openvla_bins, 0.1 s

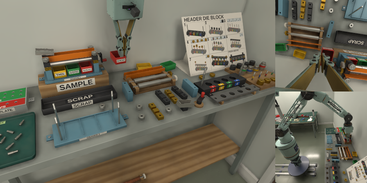R -65 -174 836, -9 73 67, -90 22 -36, 1. Base. Camera 472, 3 -83 -56

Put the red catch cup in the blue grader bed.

127 138 108 128 128 128 0 128 128 128
